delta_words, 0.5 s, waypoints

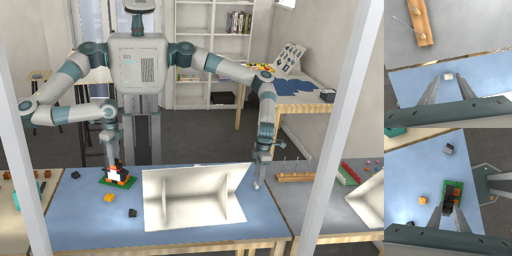R -334 807 1238, 0 100 -1, 31 0 95, 31. L 345 887 1233, 0 100 0, 7 0 -100, 52. Base. Camera 934, 1 45 89, 100 -3 0

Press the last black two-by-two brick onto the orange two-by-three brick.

R left 1 down 2 tipaway 0 close 31 L down 1 near 2 tipaway 0 B500500500
